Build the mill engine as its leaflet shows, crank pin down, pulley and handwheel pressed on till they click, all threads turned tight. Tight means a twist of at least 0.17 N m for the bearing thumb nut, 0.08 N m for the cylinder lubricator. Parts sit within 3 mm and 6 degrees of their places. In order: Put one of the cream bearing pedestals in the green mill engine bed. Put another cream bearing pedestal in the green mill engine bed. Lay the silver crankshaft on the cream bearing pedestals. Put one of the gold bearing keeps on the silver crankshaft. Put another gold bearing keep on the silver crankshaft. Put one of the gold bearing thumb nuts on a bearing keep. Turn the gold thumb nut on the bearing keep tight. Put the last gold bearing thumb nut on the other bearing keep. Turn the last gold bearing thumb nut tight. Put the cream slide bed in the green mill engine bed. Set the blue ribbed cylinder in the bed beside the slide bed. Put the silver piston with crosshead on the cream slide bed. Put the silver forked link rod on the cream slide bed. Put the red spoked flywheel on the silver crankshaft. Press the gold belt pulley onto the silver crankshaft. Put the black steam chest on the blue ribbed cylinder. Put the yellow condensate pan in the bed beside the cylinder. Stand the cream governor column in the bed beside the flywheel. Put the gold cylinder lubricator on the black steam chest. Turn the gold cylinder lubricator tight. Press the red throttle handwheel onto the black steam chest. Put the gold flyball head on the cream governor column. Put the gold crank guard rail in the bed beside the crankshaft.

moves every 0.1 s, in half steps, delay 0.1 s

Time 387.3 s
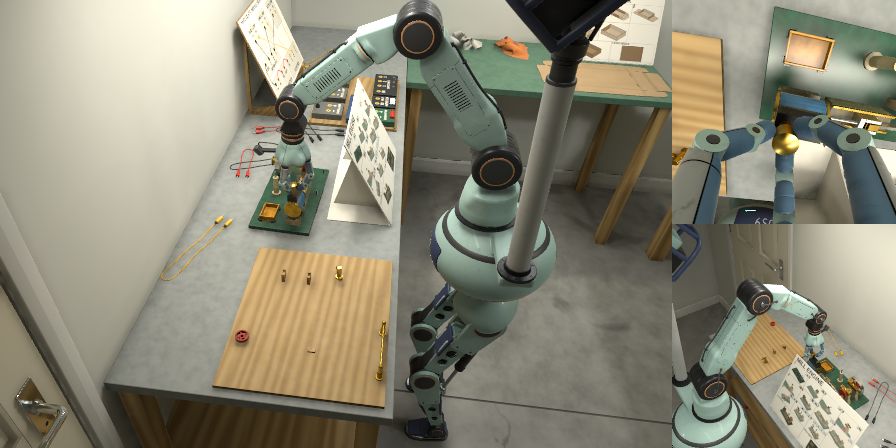C540 R479710540499600500548501588022t500482646i519508647m485509646e549595529

hold
Ri501503500
Rt500499500i500501500
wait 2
R500494500
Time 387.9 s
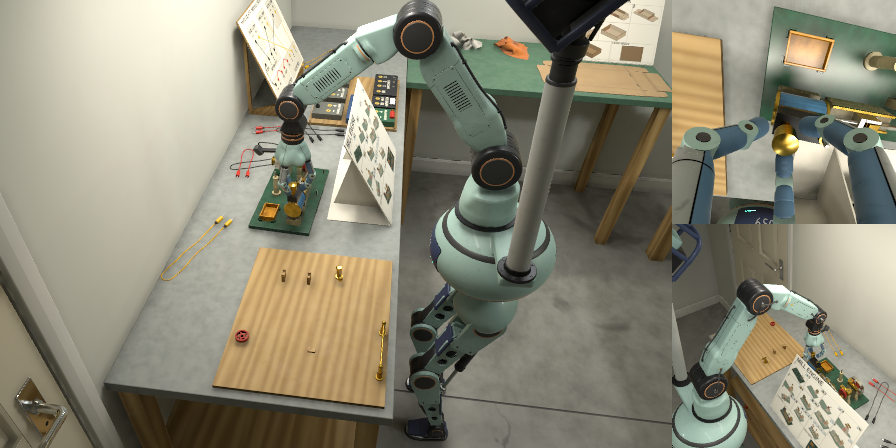C540 R479710540499600500548501588033t500475646i521512647m479512646e549595529

R502488501
R502482501500502500500
R500476500
R500474500
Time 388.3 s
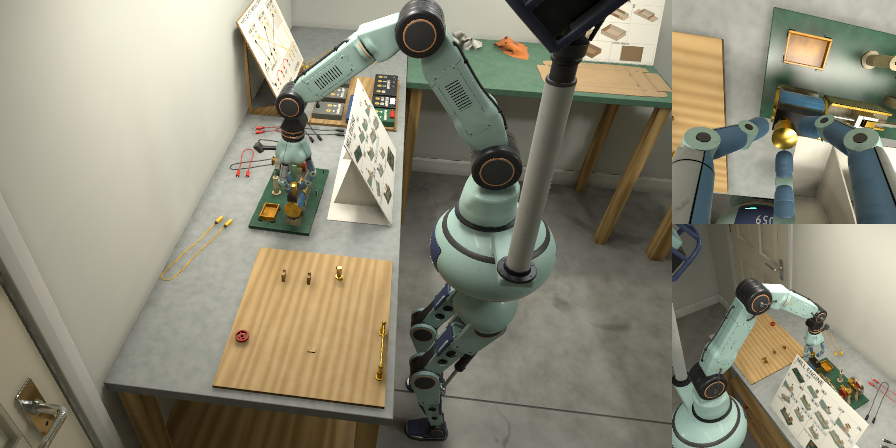C540 R479708540499600500548501588033t500475646i521512647m479512646e550594529

R500476500
R500486500
R500496500
hold
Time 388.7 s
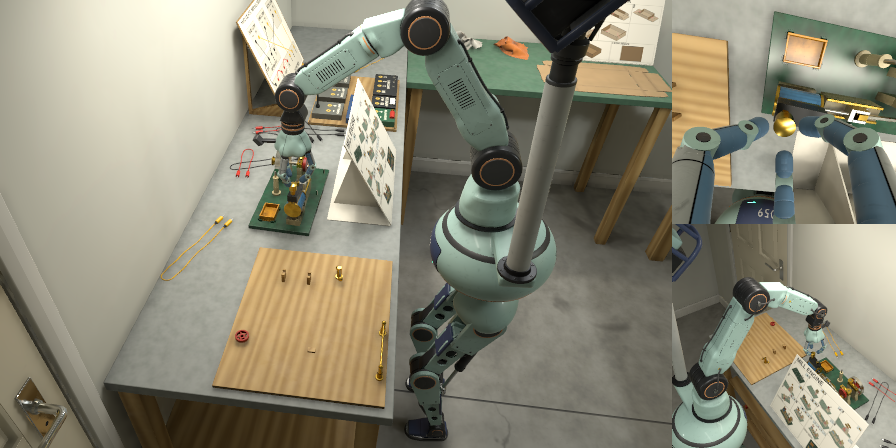C540 R479703540499600500549501587033t500475646i521512647m479512646e552593529

hold
R495494481500498500500t500496500i503502499m496502500
R491488459t500495500i505503499m495503500
R486492440500496500500i504503500
